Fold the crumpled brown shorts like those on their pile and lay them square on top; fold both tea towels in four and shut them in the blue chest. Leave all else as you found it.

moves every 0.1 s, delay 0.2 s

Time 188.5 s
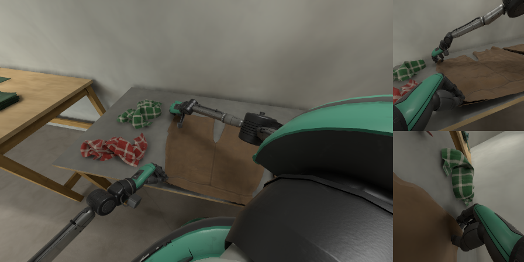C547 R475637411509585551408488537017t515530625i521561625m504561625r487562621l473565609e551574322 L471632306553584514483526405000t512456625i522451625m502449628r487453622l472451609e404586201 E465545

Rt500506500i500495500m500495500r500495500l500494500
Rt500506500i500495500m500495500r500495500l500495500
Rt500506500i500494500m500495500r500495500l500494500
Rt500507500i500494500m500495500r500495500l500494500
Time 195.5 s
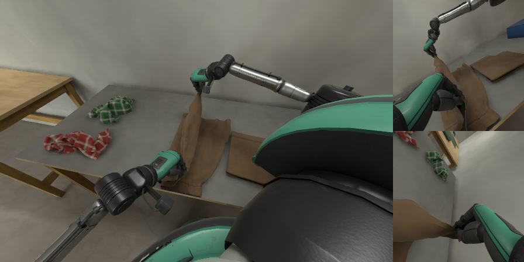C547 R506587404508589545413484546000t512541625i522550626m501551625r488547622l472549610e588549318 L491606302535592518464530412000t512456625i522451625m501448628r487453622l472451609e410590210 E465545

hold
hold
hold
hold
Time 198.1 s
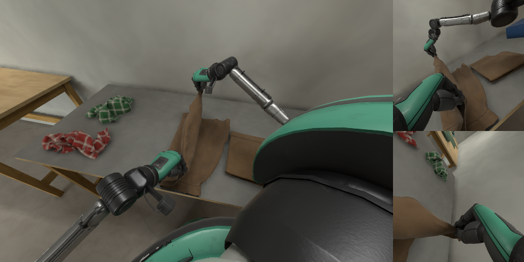C547 R510588403504589545413481546000t512541625i522550626m501551625r488547622l472549610e583572311 L493607301533593518462530413000t512456625i522451625m501448628r487453622l472451609e412591211 E465545

R549522489500499517500e527514456 L524515494503504511500
R549527490500499518500 L523517493503505511500
R548531491500500516500 L520520494504504511500
R545534492500500515500 L518522494504504510500
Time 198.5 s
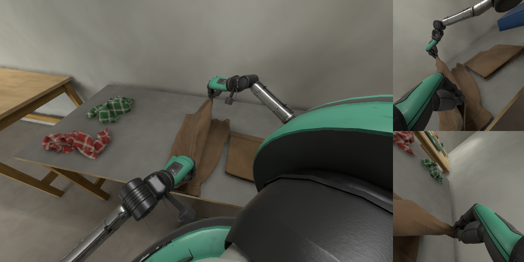C547 R527597399483588545419462545000t512541625i522550626m501551625r488547622l472549610e593576295 L501613299521596520453528416000t512456625i522451625m501448628r487453622l472451609e417594215 E465545

R541538492500499513500 L516522494504503508500
R538541493500499510500 L514523494504503506500
R533544493499499508500 L512524495504502505500
R529545494499498508500 L509524495504501505500
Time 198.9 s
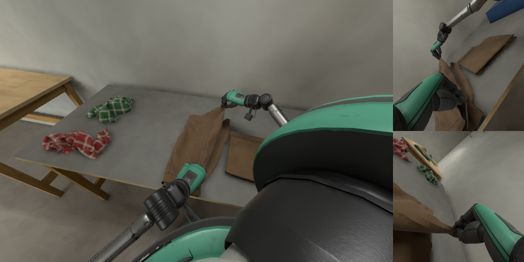C547 R544612395467583545427447544000t512541625i522550626m501551625r488547622l472549610e590586283 L508622297510596525446527420000t512455625i522451625m501448628r487453622l472451609e423597214 E465545

R523539496499498507500 L507520496504501504500
R516530498500499505500 L504515497503501503500
R508517499 L502508499
hold
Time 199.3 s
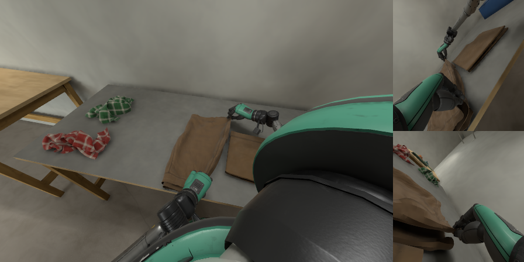C547 R553628394458579543432440543000t512541625i522550626m501551625r488547622l472549610e584591283 L511630296505595530443527422000t512455625i522451625m501448628r487453622l472451609e426599212 E465545

hold
L500500499
hold
hold
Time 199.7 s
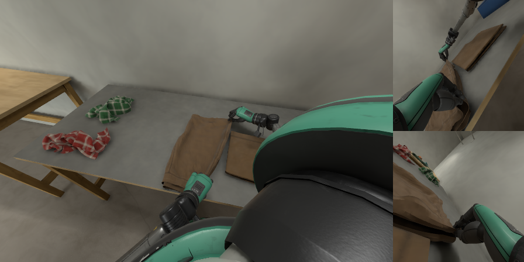C547 R554630393457579543432440543000t512541625i522550626m501551625r488547622l472549610e583591284 L511631296505595530443528422000t512455625i522451625m501448628r487453622l472451609e426599211 E465545

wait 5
R502503501 L501504498
R504506502t508540478 L502508496t508461478i496522488
R504505502t506529486i498486493m503494496r499505501l499504500 L502508496t506473487i498514494m503509494r500495500l499495501
Rt504505496i499504499m502508500r499510501l499512501 Lt504498497i499496499m502495498r500488500l498486501
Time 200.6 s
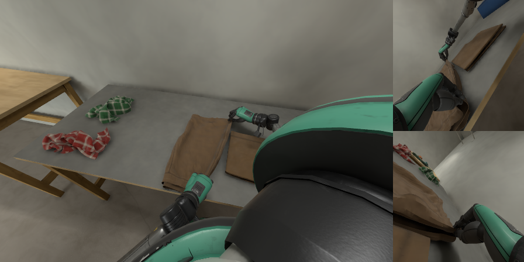C547 R554631394458579543432440543000t512541625i522550626m501551625r488547622l472549610e583591284 L511633295505595530443528422000t512455625i522451625m501448628r487453622l472451609e427599211 E465545

Rt503487499i500515500m502515500r500518500l500518500 Lt504513500i500485501m501484500r499481500l499479501
Rt503483500i500517500m501513500r501514500 L500499500t506519500i503481500m502489497r500485500l501485499
Rt503481501i500516500m501511500r501508499l501507499 Lt506521500i502482499m502489498
Rt501492501i500506500m500504500r500505500l501504499 Lt501511500i501493499m501496498r501496500l502498499
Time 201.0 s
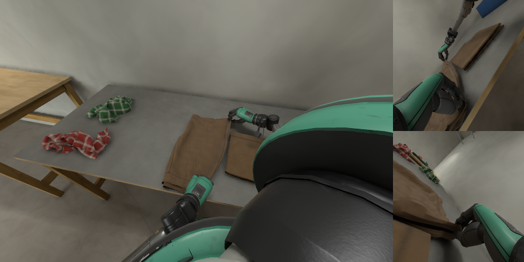C547 R555631394457579543432440543015t515533624i521562625m504564625r488563622l472565610e583591285 L512634294505595530443527422013t515465624i520438626m503436627r487436622l471433610e427600210 E465545

Rt500499500m500501500 Lt500502500i500499500m500499500
R501500500t499499500i500501500m500502500r499505500l500505500 L500499499t499502501i500499501m500497501r500495500l500495500
R507498499t499494500i500506500m500507500r500509500l500509500 L496499494t499507500i500493500m500492500r500490500l500490500
R514495498t500492500i500507500m500508500r500509500l500509500 L492498488i500493500m500492500
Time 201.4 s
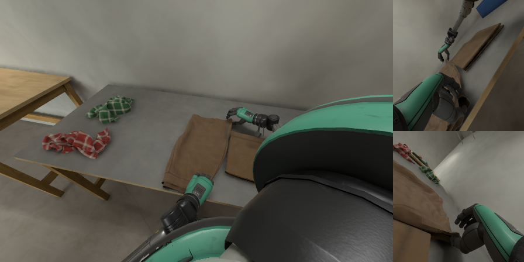C547 R555631394458579543432440543028t515525624i521569625m504568625r488568622l472570609e583591285 L512634294505595530443527422029t515475624i521431625m504432625r488432622l473430609e427600210 E465545

R518494497m500506500 L489497484t500505500
R518491497 L490495484e486495489
R513482495500500497500i500501500 L492488489497501498500
R508472491500501493500 L494480496494502495500
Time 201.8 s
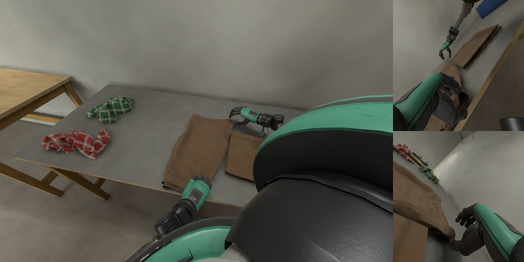C547 R561629393457579543432440543043t515518624i521576625m504576625r488577622l472578609e585590285 L508632289505595530443528422043t515482624i521424625m504424625r487423622l473421609e423598205 E465545

R505466488500501492500 L494475500493503493500
R504465488501501492500e523487479 L495474499493503492500
R505465488501501492500 L495474499492503492500
R504468489501501492500 L496476499492502493500
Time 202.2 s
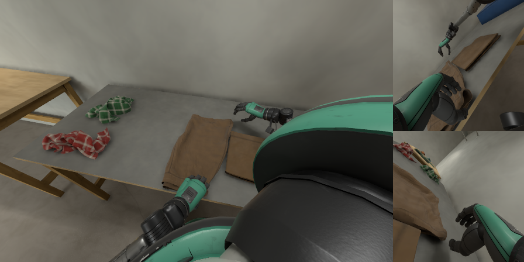C547 R565617389466583544427447544044t515517624i521576625m504576625r488577622l472579609e593586277 L506624287514597522443526422044t515483624i521424625m504424625r487423622l473421609e417595208 E465545

R503479493500501495500 L497484500495501496500
L499493500498501498500
R500499500500500500500 L500499500
hold
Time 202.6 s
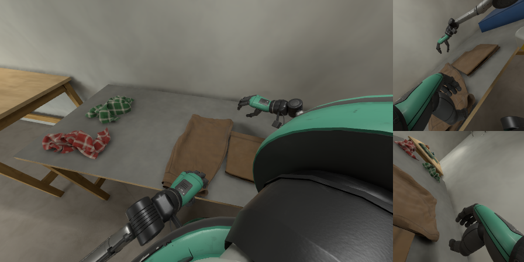C547 R567608386474585545424453545044t515517624i521576625m504576625r488577622l472579609e598582273 L505617287521597514443524422044t515483624i521424625m504424625r487423622l473421609e414592211 E465545

hold
L500500500 B499502494
B496506484
B493510471
B489515460
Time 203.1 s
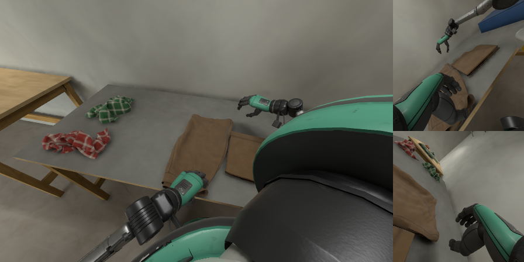C547 R566608386473585545424453544044t515517624i521576625m504576625r488577622l472579609e598582271 L505617286521597514443524422044t515483624i521424625m504424625r487423622l473421609e413592211 E465545

B487518449
B485522440
B484525431
B482528425
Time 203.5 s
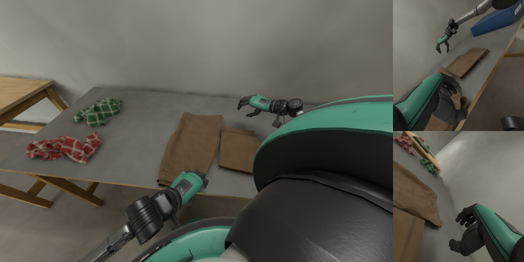C547 R566608386473585545424452544044t515517624i521576625m504576625r488577622l472579609e598582269 L505617287521597514442524422044t515483624i521424625m504424625r487423622l473421609e413592212 E465545

B481529420
B480530418
B480530416
B480530417
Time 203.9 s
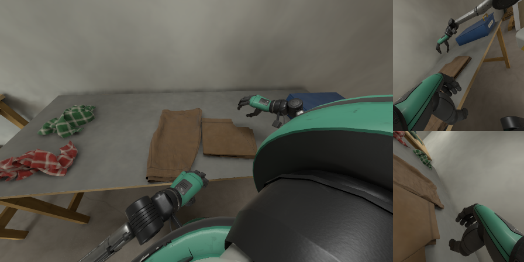C547 R566608386473585545424452544044t515517624i521576625m504576625r488577622l472579609e599582268 L505617287521597514443524422044t515483624i521424625m504424625r487423622l473421609e413592212 E465545

B481529420
B482527425
B483525431
B485522438
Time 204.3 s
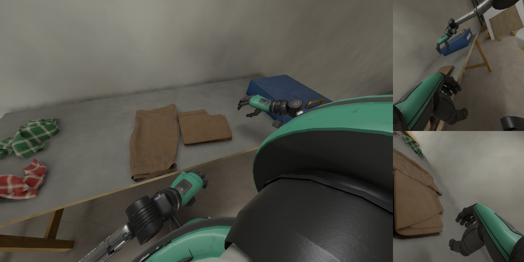C547 R566608386473585545424452544044t515517624i521576625m504576625r488577622l472579609e598582269 L505617287521597514443524422044t515483624i521424625m504424625r487423622l473421609e413592212 E465545

B487519448
B490514459
B492510471
B496506482
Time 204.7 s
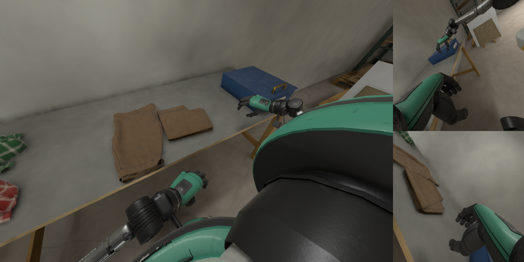C547 R566608386473585546424452544044t515517624i521576625m504576625r488577622l472579609e598582272 L505617287521597514443524422044t515483624i521424625m504424625r487423622l473421609e413592212 E465545

hold
hold
hold
hold
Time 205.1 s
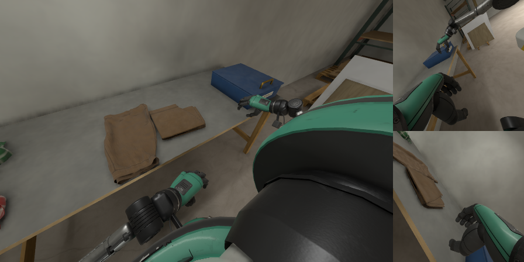C547 R566608386473585546424452544044t515517624i521576625m504576625r488577622l472579609e598582273 L505617287521597514443524422044t515483624i521424625m504424625r487423622l473421609e414592211 E465545

hold
hold
E514499
E541496
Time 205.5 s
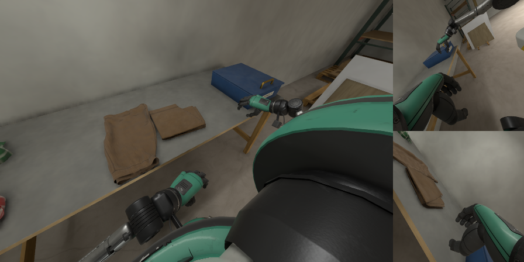C547 R566608386473585545424452544044t515517624i521576625m504576625r488577622l472579609e598582273 L505617287521597514443524422044t515483624i521424625m504424625r487423622l473421609e414592211 E465545

E576493
E603491
E613490
E602491
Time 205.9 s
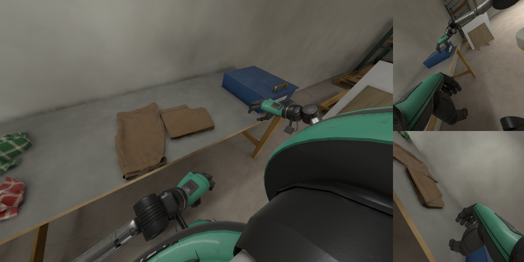C547 R593609372482585549433452557044t515517624i521576625m504576625r488577622l472579609e604582255 L515617285523597510430524433044t515483624i521424625m504424625r487423622l473421609e412592226 E475544

E573494
hold
hold
hold
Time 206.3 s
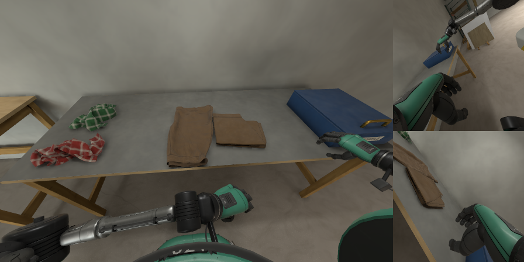C545 R641609324502585553460452579044t515517624i521576625m504576625r488577622l472579609e606583212 L536618274526597500409524466044t515483624i521424625m504424625r487423622l473421609e417593260 E498542

hold
hold
hold
R490500500500500501500t500499500i500501500m500501500r500501500l500501500 L493499502501498499500
R479500500500499502500t500493500i500507500m500507500r500506500l500506500 L485499504501497499500t500506500i500494500m500494500r500495500l500494500
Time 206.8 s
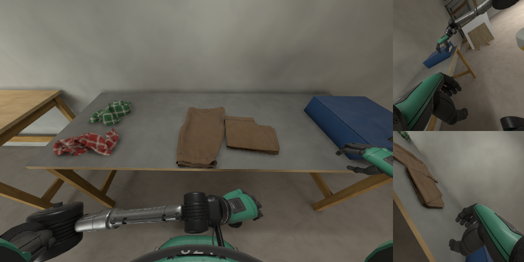C545 R644609319504585552463452580044t515517624i521576625m504576625r488577622l472579609e605583208 L537618273526597499408524469044t515483624i521424625m504424625r487423622l473421609e419593263 E500542

R466500500500498503500t500488500i500512500m500512500r500512500l501509501 L476499507502495498500t500512500i500488500m500488500r500489500l500489500
R457499501500498504500t500488500i500511500m500511500r500511500l501508500 L471499509502493497500t500512500i500488500m500488500r500488500
R452500501500498504500m500507500 L468498511502492496500
R451501501501497504500t500497500l500503499e488503486 L468498512502492496500l500498499
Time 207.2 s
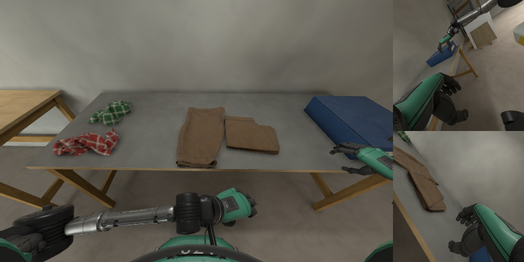C545 R635609319501585552463451579061t515509624i521585626m504585625r487585622l472587610e601585204 L530617275528596503410527465059t515490625i521416625m504416625r487415622l472412609e409591259 E500542

R452501501501497505500 L469499513503492497500
R453501502500497505500 L470500514503492497500
R453501502500497505500 L471500515503492497500l500499500
R452501501500497505500 L472500516503492496500
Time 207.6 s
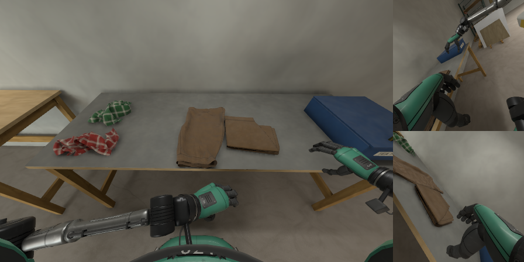C545 R615610320494585553464449578070t515504624i521589625m504589625r487589622l473590609e597586199 L518617280532594509417533456069t515495624i521411625m504411625r487410622l472409608e397585251 E500542

R452502501500498505500 L473500517503491497500
R452502502501498504500 L474500517502491497500
R452502502501497504500 L475500518502492497500
R453502502500497505500 L476500519503492496500
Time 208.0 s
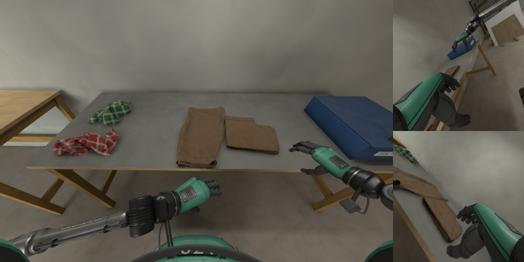C545 R595610320487584552465447577070t515504624i521589625m504589625r487589622l473591609e592587196 L507617287535592517424538447070t515496624i521411625m504411625r487410622l472408608e388578243 E500542

R453502502500497505500 L477500520503492496500
R452502502500497505500 L477501520503491497500
R452503502501498504500 L478501521504491497500
R452504501501498504500 L480502521504491497500
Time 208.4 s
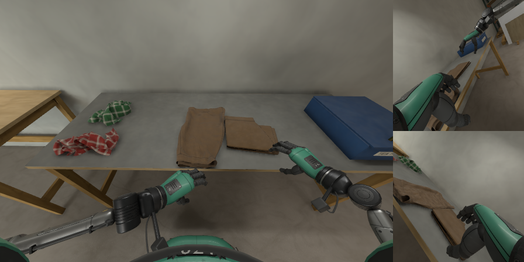C545 R575611321480583552465444575070t515504624i521589625m504589625r487589622l473591609e588590196 L497616295538589524433544441070t515496624i521411625m504411625r487410622l472409608e383573238 E500542

R453506501502499503500 L480503521504491496500
R454508501502499503500 L481505522505490497500
R454511502501499503500 L481507523505490497500e506510484
R454513502501498503500 L482509525505490497500e509514484
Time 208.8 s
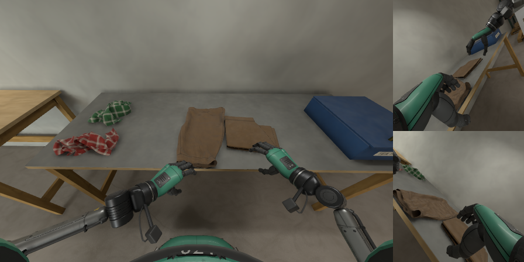C545 R555613322475581553466441573070t515504624i521589625m504589625r487589622l473591609e580594196 L488617304539586533443551435070t515496624i521411625m504411625r487410622l472409608e383573231 E500542

R455516502501498503500 L484511526505490497500e514518483
R456518502502499502500e487505504 L486513527505490497500
R457521503502499503500 L488515528506490497500
R460524504502499503500e497507511 L490519529506490497500
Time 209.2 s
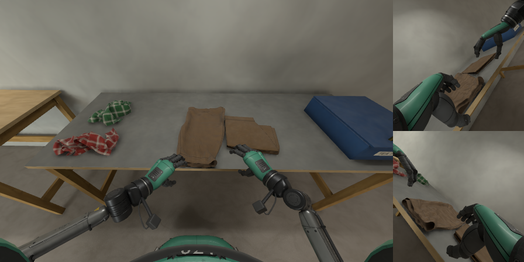C545 R536619323470579554467439572070t515504624i521589625m504589625r487589622l473591609e571597197 L482621315537582544455557432070t515496624i521411625m504411625r487410622l472409608e388580225 E500542

R465528509e499508518 L496524529504491497500
R471530514501499501500e500509524 L502528528502494498500
R481527517e500508524 L506525522
R489521515e501507520 L506520515501499500500
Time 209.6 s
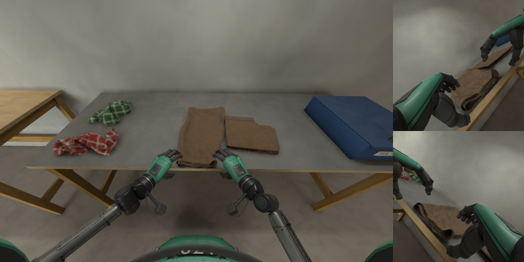C545 R520629326468577555468436570070t515504624i521589625m504589625r487589622l473591609e570601204 L478630327534577554466564431070t515496624i521411625m504411625r487410622l472409608e402592221 E500542

R496511509e502504512 L504511507
Re501501504
hold
R500500499
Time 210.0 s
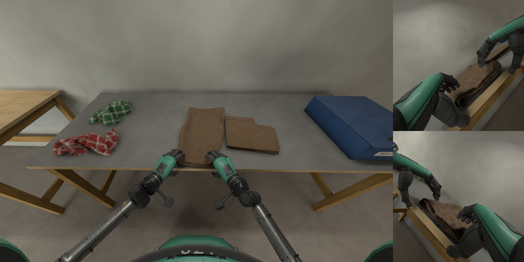C545 R516636330467577555468436569070t515504624i521589625m504589625r487589622l473591609e570602209 L480636332534576555468564431070t515496624i521411625m504411625r487410622l472409608e408597222 E500542

L500501500
R498507500 L500507501
R497513500 L500513502
R496517499 L500517502
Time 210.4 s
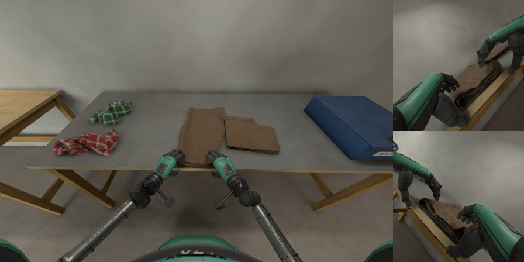C545 R516637330467576555467436569070t515504624i521589625m504589625r487589622l473591609e571602210 L480637333534576555467564431070t515496624i521411625m504411625r487410622l472409608e409597222 E500542

R497516499500500501500 L500516502
R498513499 L500513501
R499509500 L500509500
R499506500 L500507500
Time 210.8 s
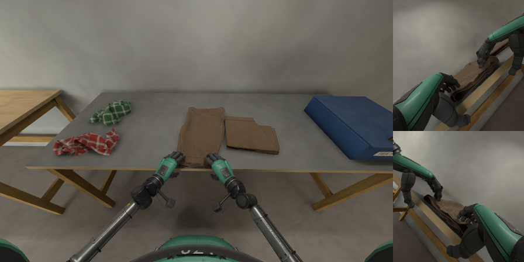C545 R515643330467576555468436569070t515504624i521589625m504589625r487589622l473591609e575602214 L480643334534576555468565431070t515496624i521411625m504411625r487410622l472409608e415600221 E500542

R500506500 L499506500
L500504500
L500503500
hold
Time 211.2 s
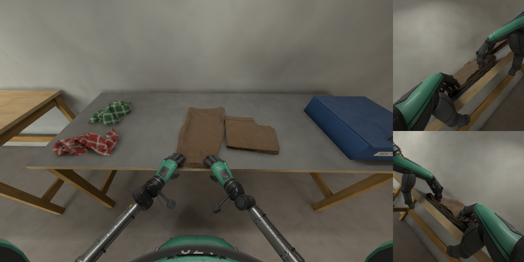C545 R515646330467576556468435569070t515504624i521589625m504590625r487590622l473591609e577602216 L480646334534576556468565431071t515496624i521410625m504410625r487410622l472409608e417601220 E500542

Lr500501499
Rt500502500i500498500m500497500r500498500l500499500 L500502500t500498500i499503500m500503500r500502499l500502501
R499500499t500506500m500499500r500494500l500495501 L500501499t500496500m500501500r500506500l500505501
R499499498t500503500m500498500r500498500l500498500 L501501498t501488500i500508500m500504500l500505501
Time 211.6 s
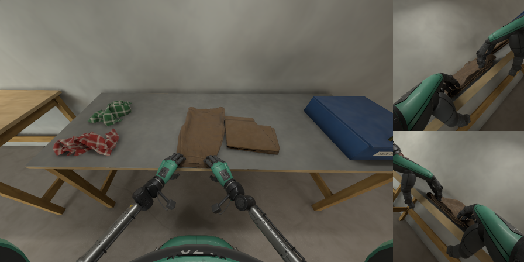C545 R515646330467576556468435569070t515505624i521589625m504590625r487590622l473591609e577602216 L480646334534576556468565431070t515495624i521410625m504410625r487410621l472409609e417601220 E500542

R499499498t500505500i500497500r500495500l499498499 L501500497t500497500i500504500m500505500r500503500l500501500
R499499497t501514499i499491500m500495499r500496500l499500499 L501500497t500491499i500507500m500504500r500505500l500500499
R499498497t500502500i500495500m500495500r500497500l499501499 L501500496t499502500i500503500m500502500r500502500l499495499
R499498497t500501500i500495500m500495500r500497500l500499499 L501500496t500499500i500506500m500505500r500505500l499497498
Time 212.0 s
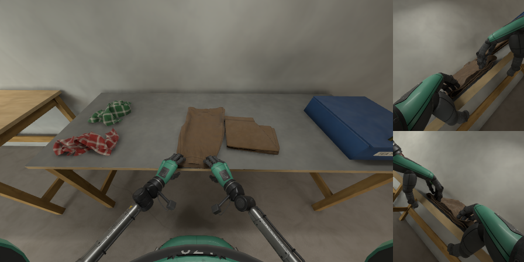C545 R514646329467576555468436569060t515512624i521586625m504588625r487585622l473584610e577602214 L481645333534576556468565431060t515488624i521413625m504412625r487414621l473417611e417600219 E500542

R499498497m500495500 L501500496l499497498
Rt500503500i500499500m500499500r500496500l500497500 L501499497m500505500l500500499
R500499498t500511499i500496500m500499500l500498500 Lm500505500l499498499
Rt500501500i500499500r500498500l500499500 L500501498t500493499i500504500m500502500r500504500l499502498
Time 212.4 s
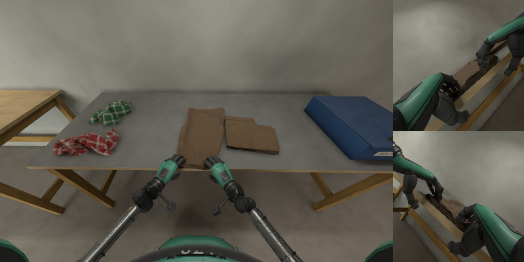C545 R514645328467576555468436569055t515514624i521583625m504584625r487582622l473583609e576602213 L481645332534576556468565431056t515487624i521416625m504415625r487417622l473417611e417600218 E500542

Rt500496500i500498500m500497500r500500499l500501500 Lt500501500i500503500m500502500r500501500l499496499
Rm500496500 Lt500496500i500504500r500504500l499500498
Rt500498500i500497500m500497500r500498500l500499500 Lt500501500m500503500r500502500l500498499
R499500499t500502500i500499500m500499500r500496500l500496500 L501501498i500504500m500505500l500502499
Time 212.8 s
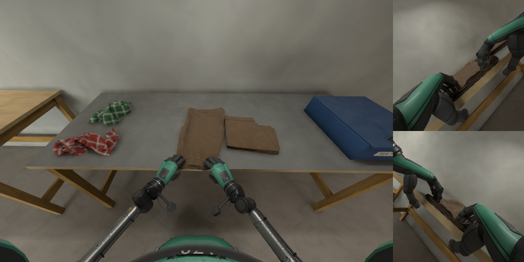C545 R514645328467576555468436569053t515514624i521582625m504583625r487581621l472583609e576602212 L481644331534576556468565431053t515485624i521417625m504416625r487419622l472416610e416600218 E500542

R499499497t500511499i500495499m500498499 L501500496t500499500i500505500r500504500l500504500
R499498496t500503500i500496500m500495500 L501499495m500505500
R499498496t500502500i500495500r500496500l500497500 L501499495t500497500i500505500m500505500r500505500l500505500
R499498496i500496501m500495501 L501500496i500505500m500505500
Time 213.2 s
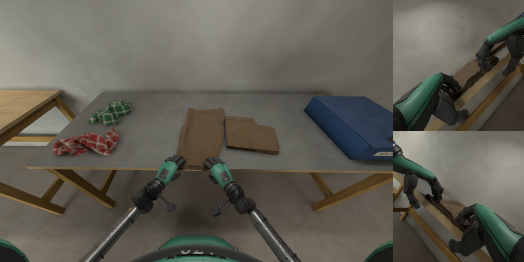C545 R514644327467576555468436569044t515520624i521578625m504581625r487578621l472579609e575602211 L481644330534576556468565431049t515483624i521419625m504418625r487421622l472420609e416600217 E500542

R499499496t500502500i500495500m500495500r500495500l500496500 L501500496t500497500i500505500m500505500r500505500l500504500
R499499496m500494500 L501499496t500497500i500505500m500506500
R499498497t500506499i500496499m500497499r500495500l500496500 L501499495t500497500i500505500r500505500l500504500
R499498496t501518496i500490498m500495498r500496500l500496500 L501499495t500497500i500505500m500506499
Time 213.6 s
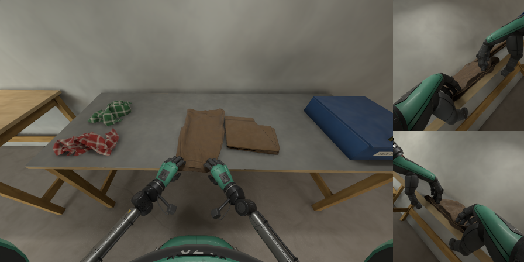C545 R513644325467576555468436569040t515520624i521574626m504576626r487574621l472575609e575601210 L482643329534576556468565431043t515480624i521423625m504422626r487425622l472425609e416600216 E500542

R499498496t500502501i500495500m500495500r500496500l500496500 L501500496t500497500i500505500m500506499r500505500l500504500
R499499496t500500501 L501499496t500497500i500505500m500506499
R499499497i500500501m500496501 L501499496t500497500i500505500
R500499498t500509498i500495499m500497499r500496500l500496500 Lt500497500i500505500m500505500
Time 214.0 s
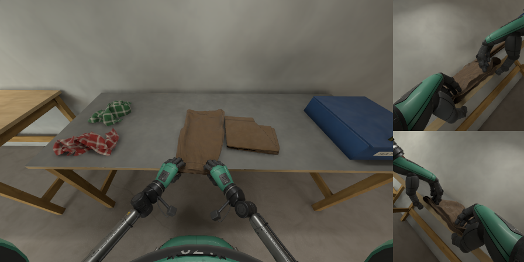C545 R513643324467576555468436569028t515527624i521569625m504572626r487570622l472571609e574601208 L482643328534576556468565431035t515477624i521427626m504427625r487429622l472429609e416599215 E500542

Rt502522493i500488497m501493497r500495500 Lt500492499i500505499m501503500r500504500l500503500
Rt500502500i500498500m500497499r500497500l500498500 L500501499t499500500i500503500r500501500l500501500
Rt500504499i500496499m500495499r501495500l500496500 Lt500495499i500506499m500503499r500504499l500503500
Rt500502500i500496499m500495499l500496500 Lt501490497i500509498m500505498r500505499l500504500
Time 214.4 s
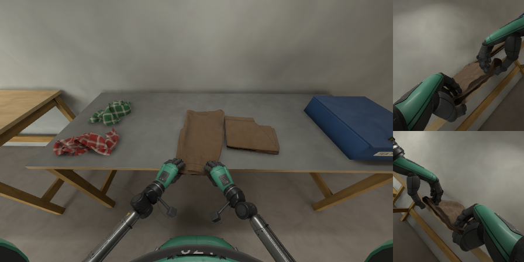C545 R513643323467576555468435569010t516540620i521562624m504568624r487566622l472568609e574601207 L482642327534576556468565431027t515472624i521430626m504429626r487432622l472431609e416599214 E500542

Rt500503500i500497500m500496500r500495500
Rt500500501i500499500l500498500 Lt500493498m500504499
Rt500497501r500496500l500498500 Lt500499500r501503500
Rt500497501m500497500l500497500 Lt499503501i500504499m500502500l500501500
